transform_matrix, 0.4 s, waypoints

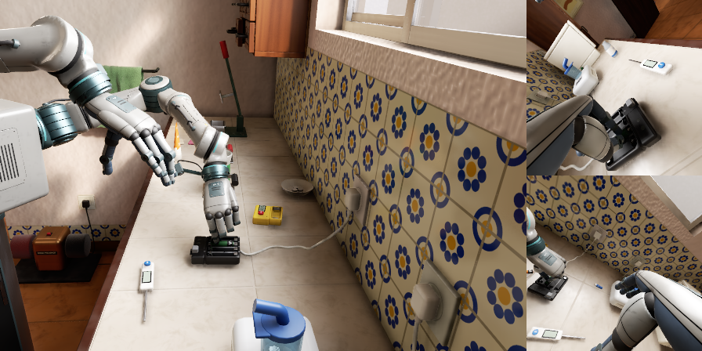R 588 -1 272, 0 0 -100, 94 35 0, 93, tips 15 -10 122, 21 103 119, 4 105 123, -13 105 119, -28 101 98. L 609 206 39, 14 7 -99, -59 81 -3, 0, tips 16 -41 121, 21 -53 120, 6 -37 87, -9 -31 78, -18 -32 70. Camera 1059 -455 538, -42 82 -39, 88 48 5
right matrix: -0.345 0.938 0.003 0.588 0.938 0.345 0.001 -0.001 0.000 0.004 -1.000 0.272; gripper: 0.093; thumb: 0.015 -0.010 0.122; index: 0.021 0.103 0.119; middle: 0.004 0.105 0.123; ring: -0.013 0.105 0.119; little: -0.028 0.101 0.098
left matrix: -0.794 -0.591 0.143 0.609 -0.588 0.806 0.070 0.206 -0.157 -0.029 -0.987 0.039; gripper: 0.000; thumb: 0.016 -0.041 0.121; index: 0.021 -0.053 0.120; middle: 0.006 -0.037 0.087; ring: -0.009 -0.031 0.078; little: -0.018 -0.032 0.070

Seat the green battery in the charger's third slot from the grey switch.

right matrix: -0.345 0.939 0.002 0.590 0.939 0.345 0.000 0.000 0.000 0.002 -1.000 0.271
left matrix: -0.793 -0.591 0.146 0.611 -0.588 0.806 0.068 0.206 -0.158 -0.032 -0.987 0.036; thumb: 0.017 -0.055 0.115; index: 0.021 -0.052 0.120; middle: 0.007 -0.037 0.087; ring: -0.009 -0.031 0.077; little: -0.018 -0.032 0.071
